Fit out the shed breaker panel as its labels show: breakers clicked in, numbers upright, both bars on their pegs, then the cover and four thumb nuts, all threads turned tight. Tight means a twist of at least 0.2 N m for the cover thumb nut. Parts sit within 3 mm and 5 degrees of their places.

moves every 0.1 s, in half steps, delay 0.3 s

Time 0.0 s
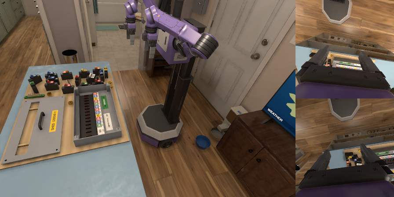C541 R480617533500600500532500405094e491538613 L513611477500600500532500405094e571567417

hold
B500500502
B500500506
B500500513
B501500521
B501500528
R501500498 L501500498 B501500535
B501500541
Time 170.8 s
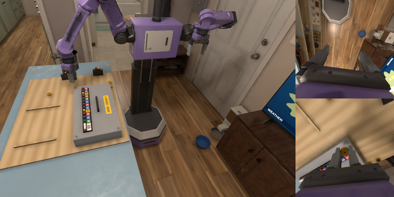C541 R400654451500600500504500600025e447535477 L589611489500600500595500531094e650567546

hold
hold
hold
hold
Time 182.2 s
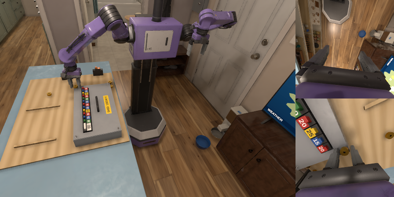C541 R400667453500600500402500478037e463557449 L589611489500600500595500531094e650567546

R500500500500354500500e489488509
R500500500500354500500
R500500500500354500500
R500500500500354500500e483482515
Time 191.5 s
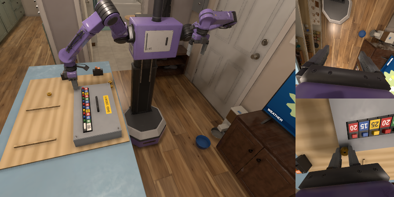C541 R400667452500600500525500403024e460553452 L589611489500600500595500531094e650567546

R500500500498648499500
R500500500498648499500e509512492
R500500500500648500500
R500500500500646500500e508512494
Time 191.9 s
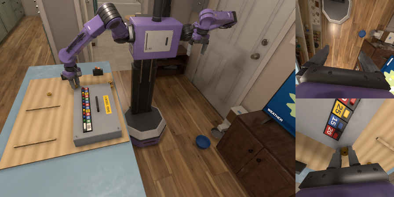C541 R400667452500600500440500420024e462556450 L589611489500600500595500531094e650567546

R498500499500632500500
R498500499500602500500
R498500499500530500500e501502498
R498500499500454500513
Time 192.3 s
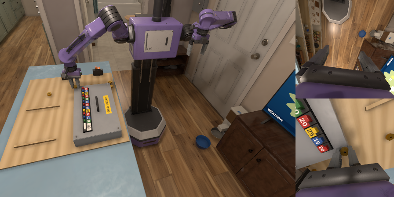C541 R400667452500600500400500497024e463558449 L589611489500600500595500531094e650567546

R498500499500392500500e497496501
R500500500500366500500
R501500503500356500500e494492505
R501500503500354500500
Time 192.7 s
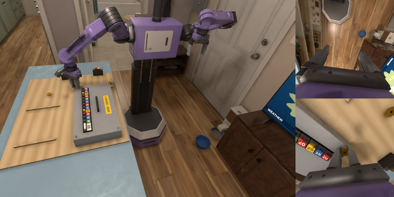C541 R400667452500600500404500528032e464558448 L589611489500600500595500531094e650567546

R500500500500354500500e491492508
R500500500500354500500
R500500500500354500500e489490509
R500500500500354500500
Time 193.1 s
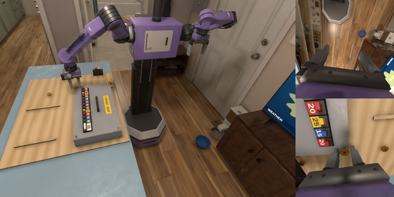C541 R400667452500600500415500447037e463557449 L589611489500600500595500531094e650567546

R500500500500354500500e487488508
R500500500500354500500
R500500500500354500500e486486512
R500500500500352500500
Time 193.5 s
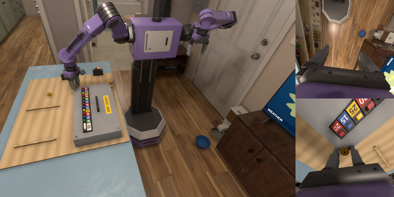C541 R400668452500600500487500401037e460555451 L589611489500600500595500531094e650567546

R500500500500354500500
R500500500500354500500e479480521
R500500500499354502500
R500500500499354502500
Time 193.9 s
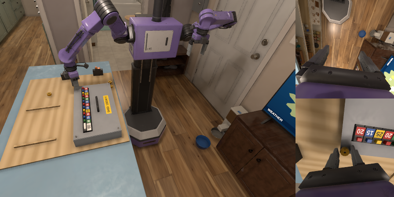C541 R400668452500600500569500427037e457552453 L589611489500600500595500531094e650567546

R502500501500354500500e473478527
R499500502502354501500
R499500502502354501500
R500500500499354502500e463478537
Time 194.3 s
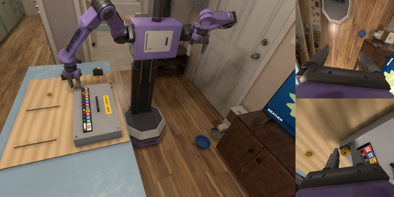C541 R400668452500600500600500507037e453548458 L589611489500600500595500531094e650567546

R500498500500354500500
R500498500500362500500
R500500500500404500500
R500500500500450500500
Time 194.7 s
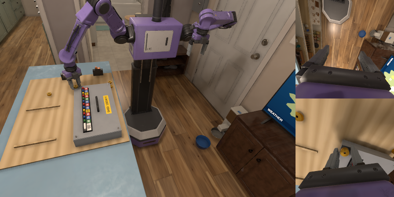C541 R400668452500600500557500582037e447544463 L589611489500600500595500531094e650567546

hold
hold
hold
R500500500500548500463e518506483
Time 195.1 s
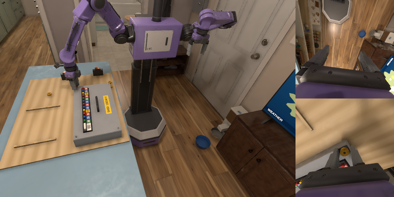C541 R400668452500600500496500600037e442542469 L589611489500600500595500531094e650567546

R500500500500592500500
R500500500500626500500
R500500500500634500500e537518461
R500500500500634500500
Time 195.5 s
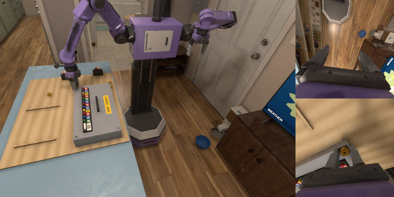C541 R400668452500600500500500600029e442542468 L589611489500600500595500531094e650567546

R500500500500634500500e539524462
R500500500500634500500
R500500500502634501500
R500500500502634501500e531522470
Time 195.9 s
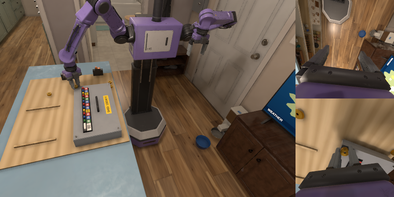C541 R400668452500600500571500571026e448545462 L589611489500600500595500531094e650567546

R498500499502634501500
R498500499500634500500e527522475
R498500499500634500500
R498500499500634500500
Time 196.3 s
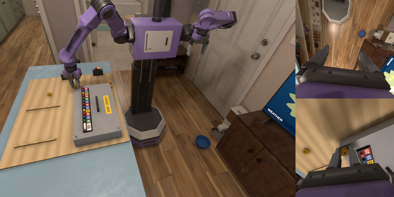C541 R400668452500600500600500497026e454549457 L589611489500600500595500531094e650567546

R498500499500634500500e517518485
R498500499500634500500
R498500499500634500500e517518485
R497500501500634500500
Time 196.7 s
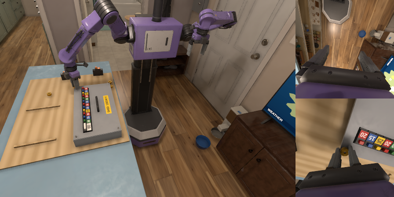C541 R400668452500600500567500425026e458552453 L589611489500600500595500531094e650567546

R497500501500636500500e512514489
R497500501500636500500
R497500501500634500500e511512491
R497498501500634500500
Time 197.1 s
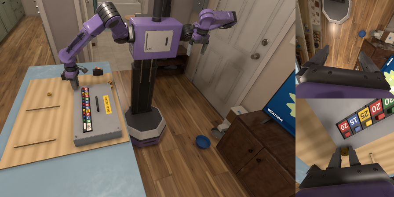C541 R400668452500600500492500400026e461555451 L589611489500600500595500531094e650567546

R497498501500630500500e511510493
R497498501500610500500
R497498501500584500500
R499498502500564500500
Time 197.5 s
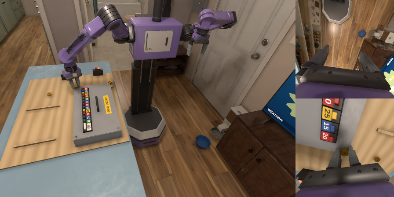C541 R400668452500600500422500438026e462557449 L589611489500600500595500531094e650567546

R499498502500558500500e506504495
R499498502500556500500
R499498502500558500500
R499498502500558500500
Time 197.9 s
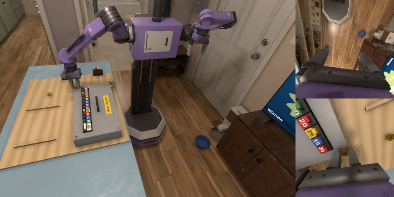C541 R400668452500600500400500491026e463558449 L589611489500600500595500531094e650567546

R499498502500558500500
R499498502500556500500e503506497
R499498502500556500500
R499498502500556500500
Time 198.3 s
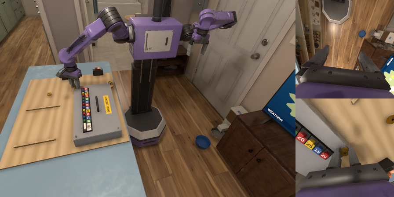C541 R400668452500600500403500526026e464558448 L589611489500600500595500531094e650567546

R499498502500558500500
R499498502500558500500
R499498502500556500500e505506497
R497498501500544500500
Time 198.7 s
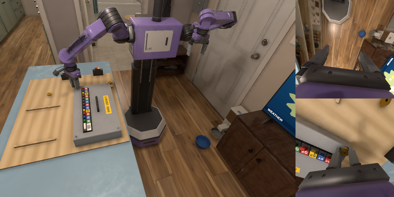C541 R400668452500600500418500557026e464559448 L589611489500600500595500531094e650567546

R497500501500532500500
R497500501500524500500
R499500502500496500500
hold
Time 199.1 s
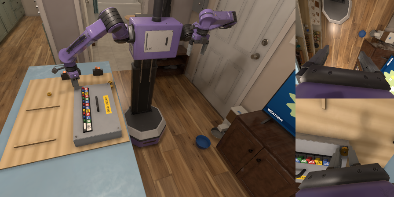C541 R400668452500600500440500580025e465559448 L589611489500600500595500531094e650567546

hold
hold
hold
R499498502500498500516
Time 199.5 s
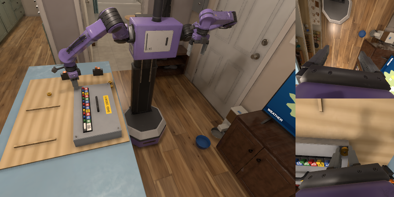C541 R400668452500600500444500583024e464559448 L589611489500600500595500531094e650567546

hold
R499494502
R502488501
R501462498500498500500
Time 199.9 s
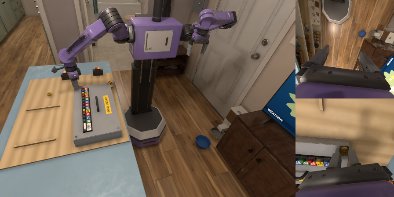C541 R400668452500600500444500583040e464559448 L589611489500600500595500531094e650567546

R498436499500492500500e529476515
R482420498500462500500
R465426497500428500500
R449450494500396500500e469482513
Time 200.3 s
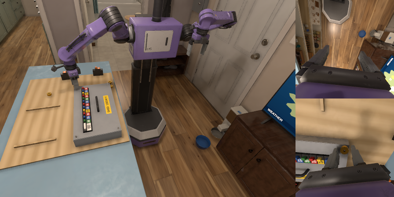C541 R400664452500600500443500582040e465558448 L589611489500600500595500531094e650567546

R439478493500382500500e452494506
R435496492502374501500
R435502492500374500500
R437500493499372502500e438500510
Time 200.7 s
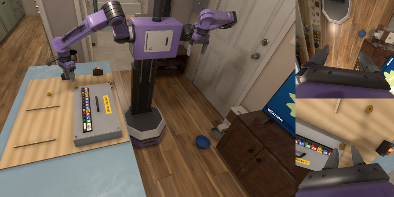C541 R394652452500600499413500550040e466553452 L589611489500600500595500531094e650567546

R439498495499374502500e439502512
R437498493499372502500e441504513
R437500493500372500500e438502516
R437502493500372500500e438504518
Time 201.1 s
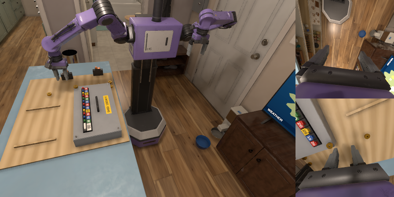C541 R382652450500600500403500475040e455553453 L589611489500600500595500531094e650567546

R437502493500374500500e438504522
R439500493499374502500e440506525
R439500493499372502500e441508527
R439506493499372502500e439512527
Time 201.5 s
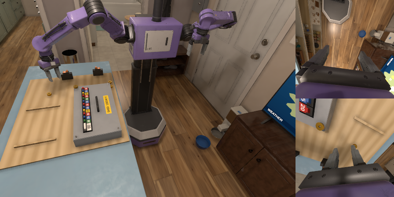C541 R371652449501600500448500414040e444554455 L589611489500600500595500531094e650567546

R441516494500380500500e437520526
R454536494500408500500e446526519
R470552497500440500500e458532508
R486544498499470502500
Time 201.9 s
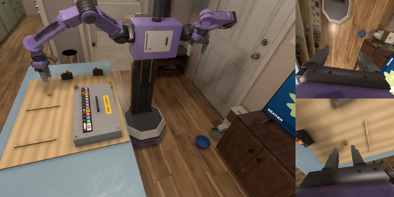C541 R361653448500600500523500403040e433555460 L589611489500600500595500531094e650567546

hold
R500504500
hold
hold
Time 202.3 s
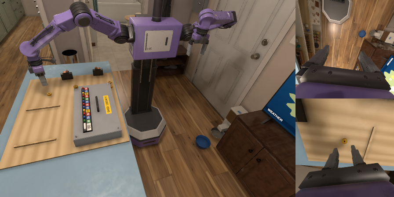C541 R355660447500600500556500417040e425560462 L589611489500600500595500531094e650567546

hold
hold
R502532501500498500500
R504564501500494500500
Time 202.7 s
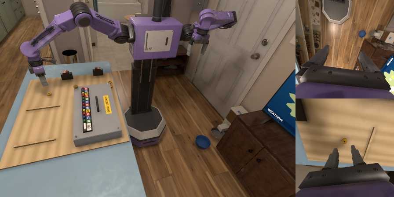C541 R355660447500600500556500417040e425560462 L589611489500600500595500531094e650567546

R503598503
R500608500
R498596499
R500572500
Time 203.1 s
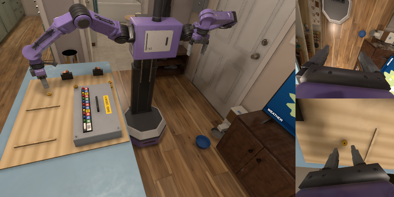C541 R356667447500600500558500418040e423562462 L589611489500600500595500531094e650567546

R499538502
hold
R501500498498500499500
R500498500498500499460
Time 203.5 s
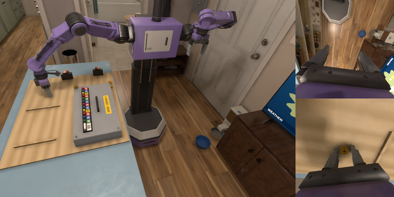C541 R356683447500600501558500419040e418572462 L589611489500600500595500531094e650567546

R500500500
hold
hold
R502496501
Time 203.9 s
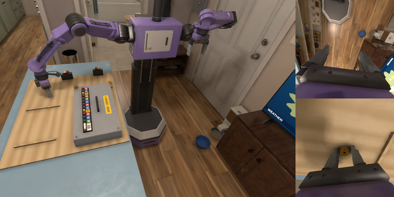C541 R355684447500600500559500419028e417573462 L589611489500600500595500531094e650567546

R502470501
R500436500
R500392500e539442498
R505366497502496501500
R531364482502476501500
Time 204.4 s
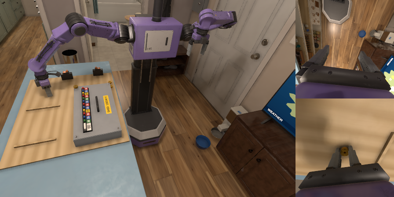C541 R356683448500600499558499419026e417572462 L589611489500600500595500531094e650567546

R562384463501448498500
R598428443501418498500
R622466427501396498500
R637492419500384500500
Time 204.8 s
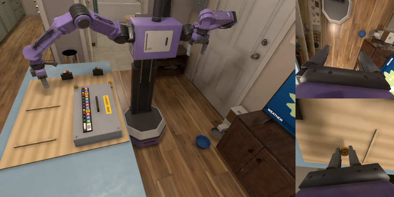C541 R357662447499600500561500421026e425560462 L589611489500600500595500531094e650567546

R642500417500380500500e569460501
R644500417500380500500e565468502
R642498417500380500500e558474502
R642498417500382500500
